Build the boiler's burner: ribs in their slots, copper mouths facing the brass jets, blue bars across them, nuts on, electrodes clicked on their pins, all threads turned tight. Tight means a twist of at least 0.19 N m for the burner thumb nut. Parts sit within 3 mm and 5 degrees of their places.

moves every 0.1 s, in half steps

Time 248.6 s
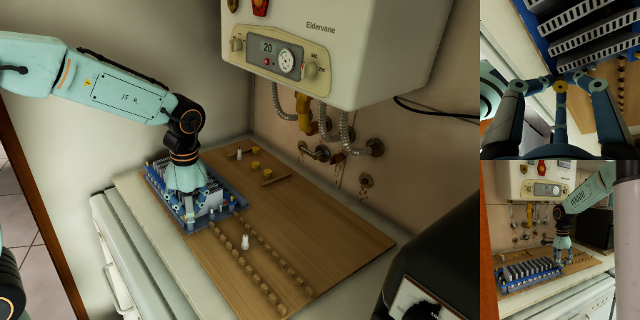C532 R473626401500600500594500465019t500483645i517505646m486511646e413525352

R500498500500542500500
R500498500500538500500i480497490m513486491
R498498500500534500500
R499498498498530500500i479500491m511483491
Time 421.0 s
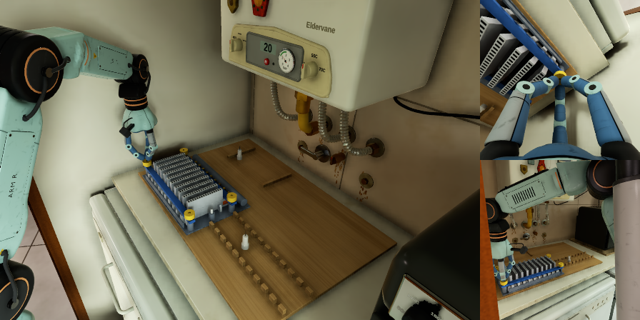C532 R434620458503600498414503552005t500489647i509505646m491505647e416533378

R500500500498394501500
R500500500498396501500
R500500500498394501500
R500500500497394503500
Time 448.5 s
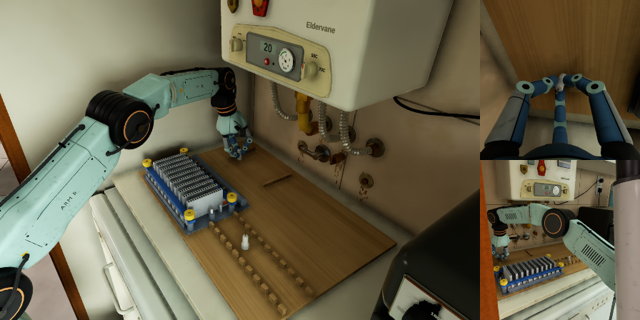C532 R502632485525597508404524511011t500488648i512507647m488507647e441569406

Rt500507495i491495494m509494494
Rt500509496i489494494m511493494
Rt500507496
Rt500507497
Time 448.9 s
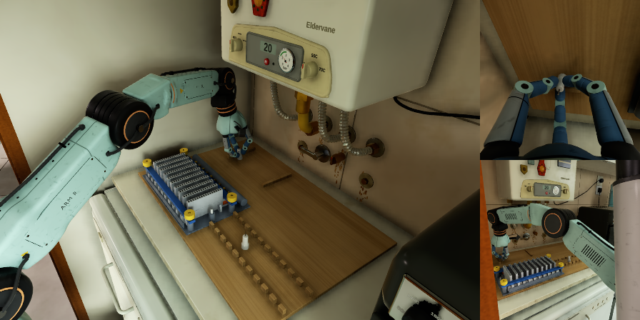C532 R502632485525597508404524511008t500489646i511507646m490506646e441569406

hold
hold
R494494499
R485488494
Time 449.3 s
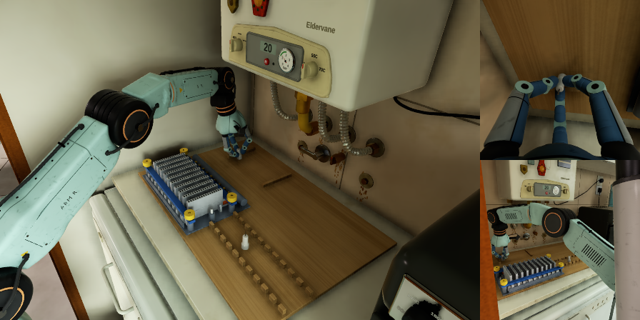C532 R501631485525597508404524511008t500489646i511507646m490506646e441568405

R467476490
R450466484
R433460480
R419458479500502502500
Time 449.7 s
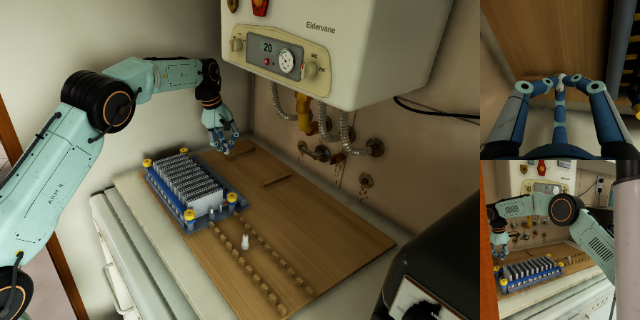C532 R489624481525596509404524512008t500489646i511507646m490506646e435557400

R411458477501502502500
R407460476
R406468472501502502500
R406478472
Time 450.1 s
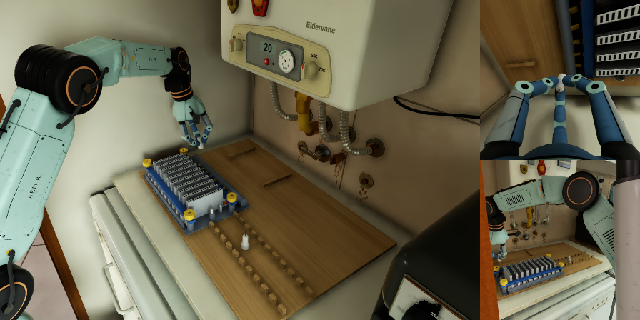C532 R469616475524596510404523513008t500489646i511507646m490506646e425543390

R409490468500500502500
R411502467
R423510468498498501500
R437514473496498499500
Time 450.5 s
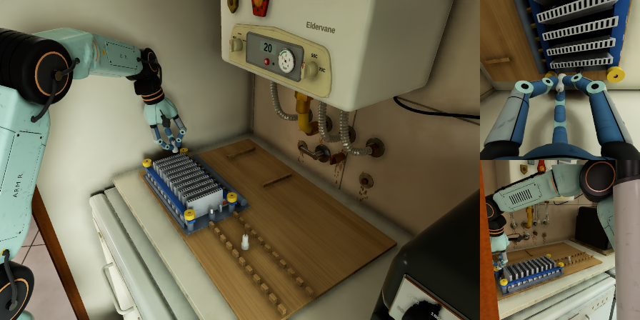C532 R451617468524597510403523512008t500489646i511507646m490506646e418535381

R455512481
R472510487
R489506493498500501500
hold
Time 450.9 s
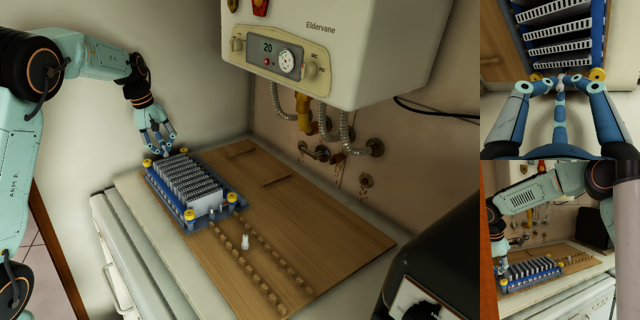C532 R446619466525596509404524512008t500489646i511507646m490506646e416534379

hold
hold
hold
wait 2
R503506503496500509500
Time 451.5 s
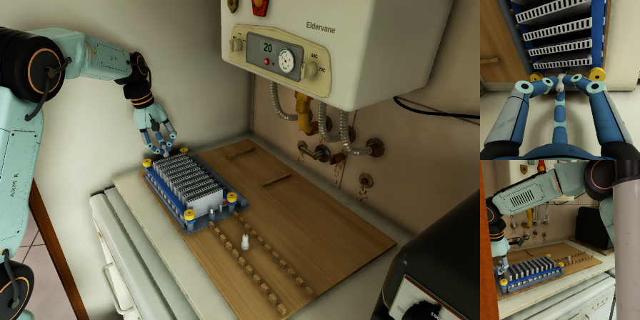C532 R446619466524597508403523511008t500489646i511507646m490506646e416534379

R505512503492500519500
R505516503
R502514500499500506500
R499510498i489495494m510495494
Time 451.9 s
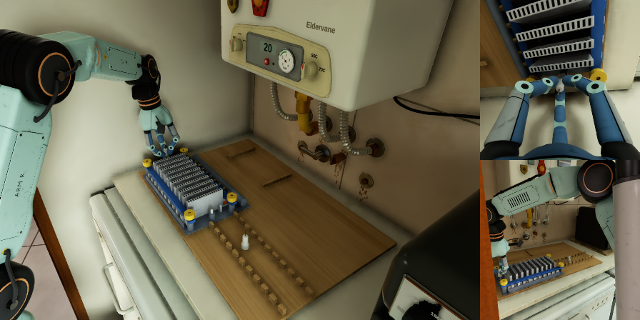C532 R446622467516599504402515511008t500489646i511507646m490506646e418536382

R500508500500500500500
R500510500
R500510500
R500510500
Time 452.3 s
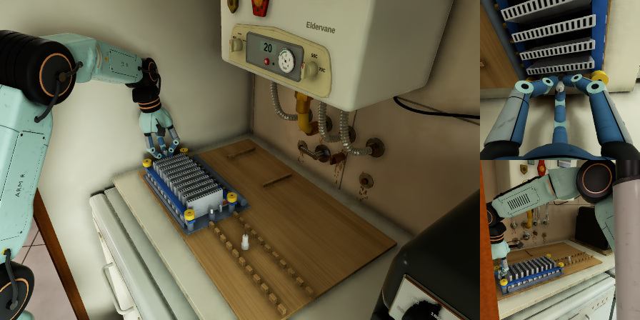C532 R446624466516599504402515511008t500489646i511507646m490506646e418536383

R500510500
hold
hold
hold
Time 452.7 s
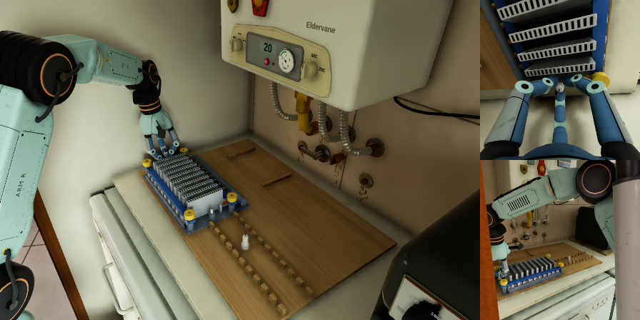C532 R446625466516599504402515511008t500489646i511507646m490506646e418537383

R500506500
R500512500
R500514500
R500518500
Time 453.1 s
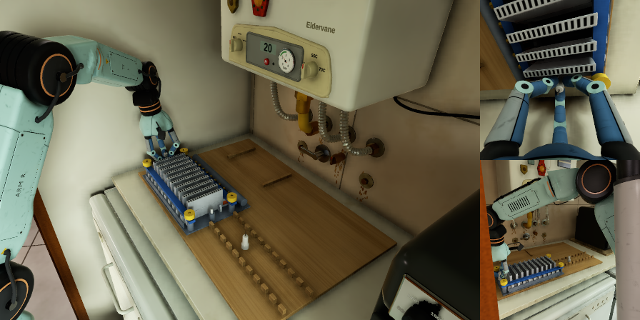C532 R446626466516599505402515511008t500489646i511507646m490506645e418537383

R500522500
R502528500
R502532500t500508496i490495496m509495496
R502532500
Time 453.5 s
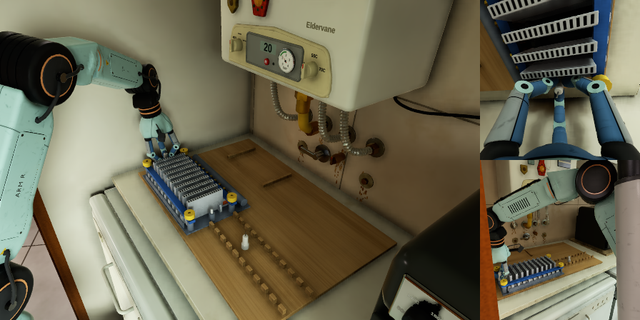C532 R446627466516599505402515511008t500488646i511506644m489504644e418537384

R502530500
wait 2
R504516501
R504504501
R502498500
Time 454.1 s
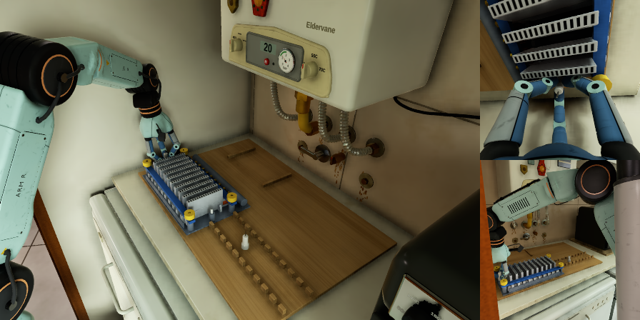C532 R446627467516599505402515511008t500488646i511506645m489505645e418537384

R502494500
hold
hold
hold
Ri490493494m510494494
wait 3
R500500500t500505498i492495496m508495496
Rt500502499i497498499m503498499
Rt500499500i501501500m499501500
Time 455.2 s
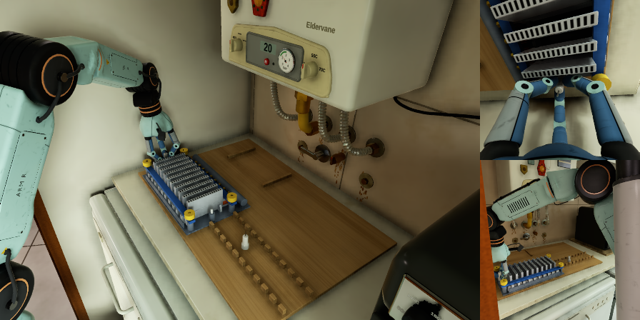C532 R446627467516599504402515511009t500488646i511507646m489505646e418537384

Rt500498500i502501500m498501500
hold
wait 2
R500494500m501500500
R500486500
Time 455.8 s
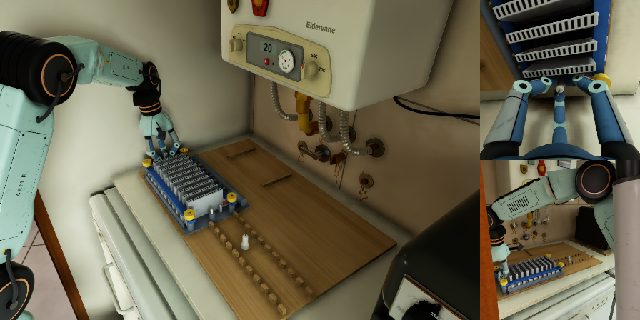C532 R446626467516599504402515511013t500486647i513508646m487507646e418537384

R500478500
R500476500
R500478500
R502482500
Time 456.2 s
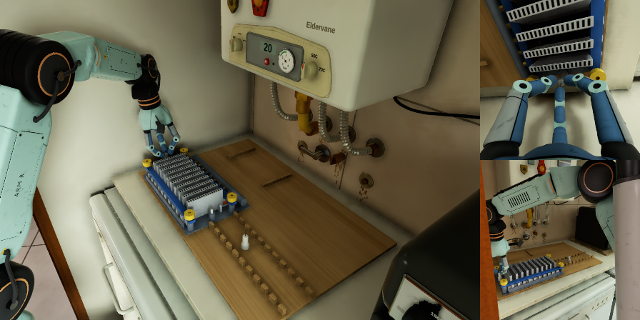C532 R446621466516599505402515511013t500486647i513508646m488507646e418536382

R508482500502500500500t500499500m499501500
R517480498504500501500t500498500
R530474487505502503500
R543472473507506504500t500497500i502501501m497502501
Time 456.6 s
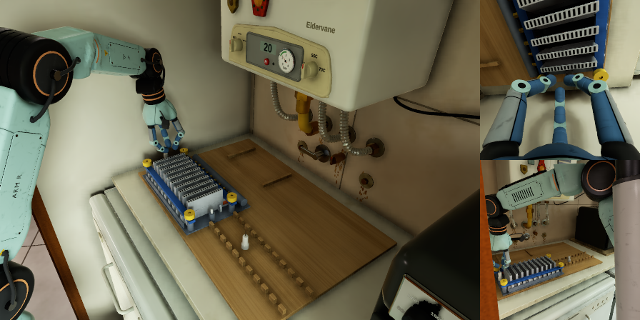C532 R450617466515599507402514512015t500485647i513508646m487507646e418535380

R556476454507512504500
R562486437507516504500
R564496421508520502500
R564502410506524501500
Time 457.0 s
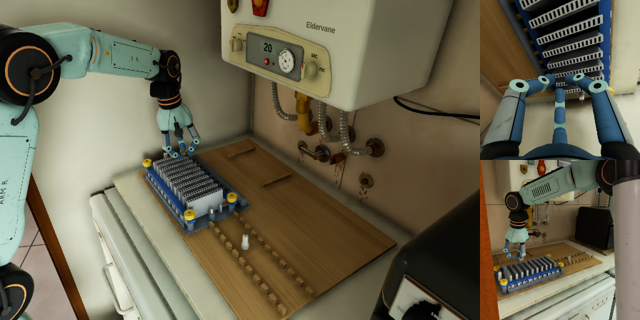C532 R464614450513598512404510526019t500482647i515509647m485509647e419531369

R563506406504524501500
R563508408504524501500
R562508410506524501500
R559508413506522501500
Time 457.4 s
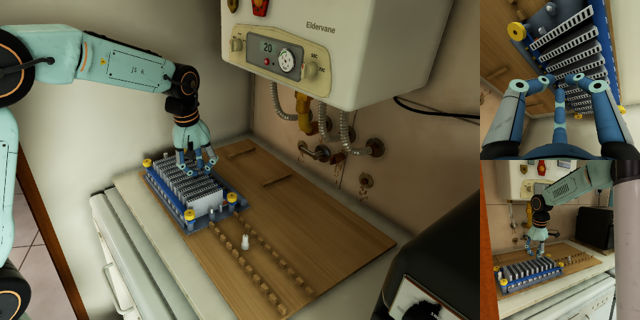C532 R478615430514598514410507543019t500482647i515509647m485509647e417527359

R560510411506520501500
R560512409506518501500
R563512408506518501500
R563512408506518501500
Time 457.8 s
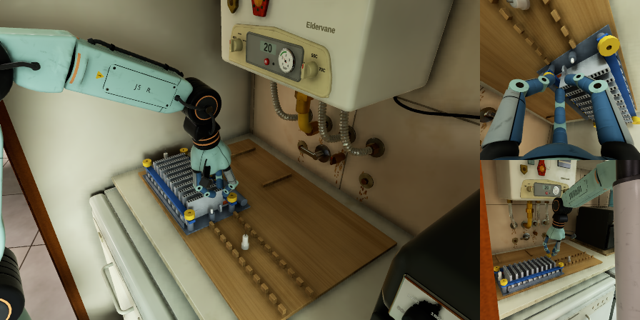C532 R491618411514597517416502555019t500482647i515509647m485509647e416526354

R561514408505520503500
R558516411507520504500
R549516423507520504500
R542516436505520503500
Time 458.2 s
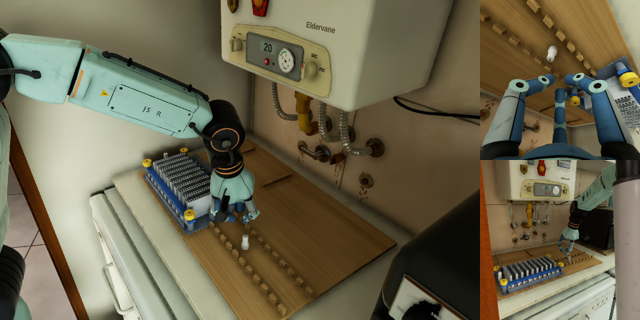C532 R503621393514597521426496567019t500482647i515509647m485509647e418526353

R529514455505516503500
R517510473503510503500
R507506487
hold
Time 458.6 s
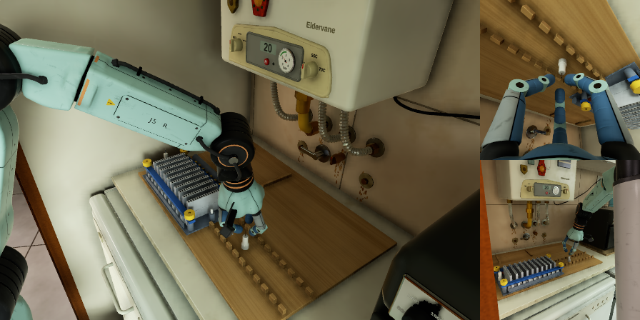C532 R506623388513597522430493571019t500482647i515509647m485509647e421527353

R500500500
hold
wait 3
R500508500
R498520500
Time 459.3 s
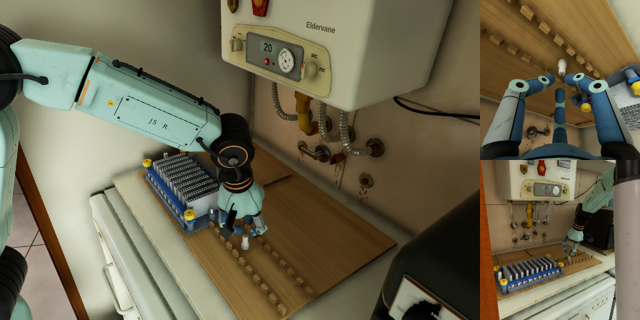C532 R506624388513597522430494571019t500482647i515509647m485509647e422527353

R498532500
R498540500500502500500
R498534500
R498524500
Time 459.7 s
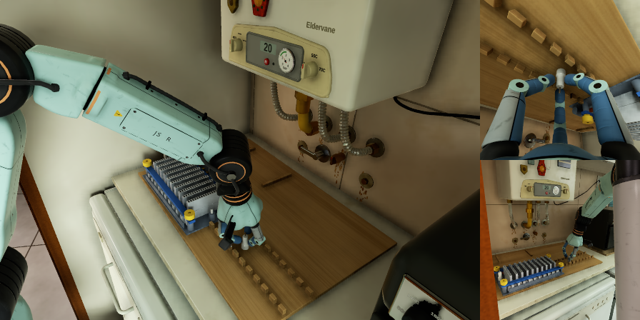C532 R506631387514597522430494571019t500482647i515509647m485509647e424528354

hold
hold
R500500500
Rt500505500i495497500m505497500
hold
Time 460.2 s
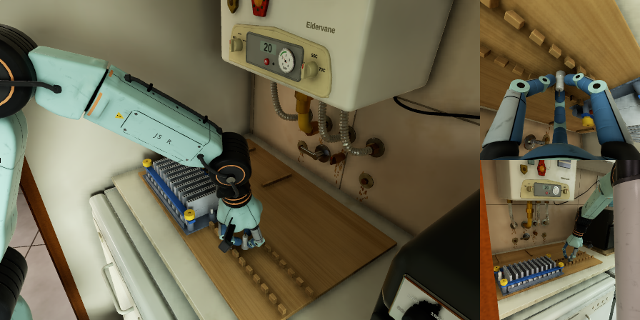C532 R506632387514597522430494571015t500485647i513508647m486508647e425528354

Rt500505500i495497500m505497500
Rt500501500i499499500m505497500
Rt500502499i496498498m503498498
Rt500505497i492495495m507496495
Rt500507496i490494494m508496494
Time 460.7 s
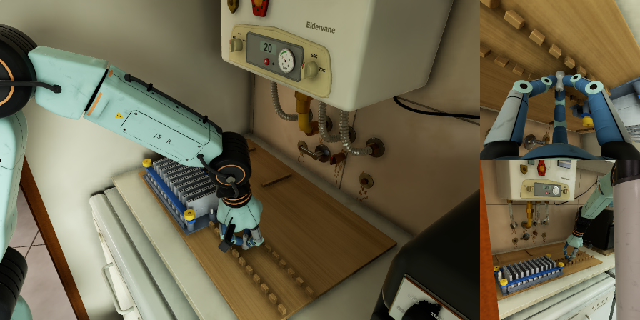C532 R506632387514597522430494571010t500486647i511506647m490506647e425528354

Rt500507497m507496496
Ri492495496
hold
hold
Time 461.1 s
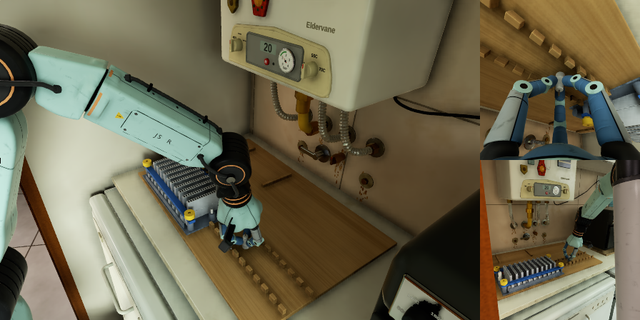C532 R506632387514597522430494571009t500487646i511506647m490506646e425528354

R495496505
R489490512
R475478527
R459470544500502500500
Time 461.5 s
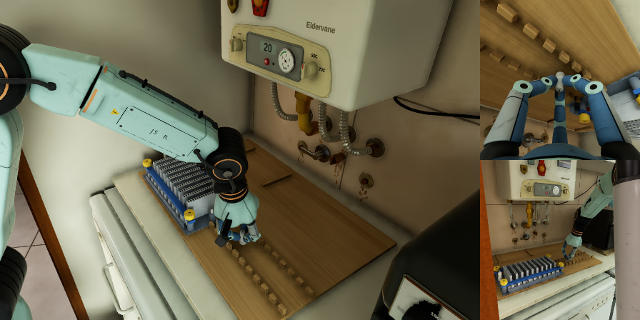C532 R503630390514597522430494571009t500487646i511506647m490506646e422527354

R445462559500504500500
R437458567
R440462564500502502500i491494495
R448468556t500508496i490493494m508495496
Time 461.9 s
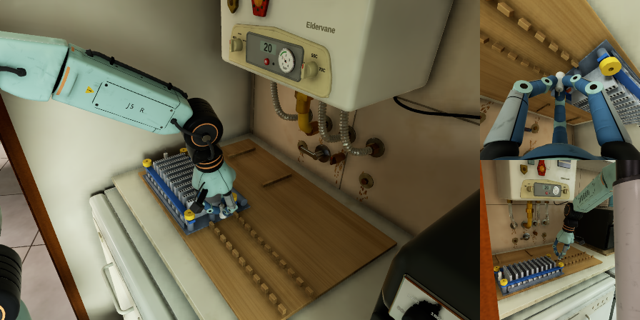C532 R492622402515597521432494573009t500487646i510506647m490506646e413525352

R464476539502502500500i489492493m509494495
R478486524
R489494510
hold
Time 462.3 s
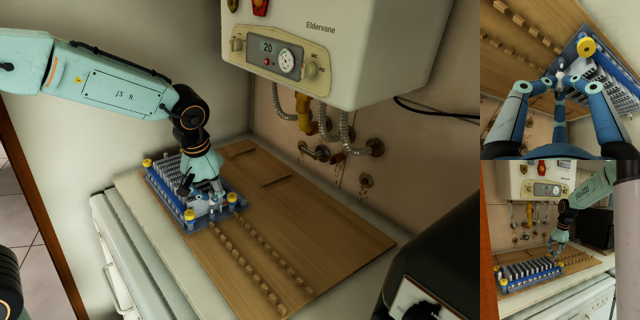C532 R485618409515597522433494574008t500487646i510506647m490506646e410524350

hold
hold
hold
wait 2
R501510502486500507500
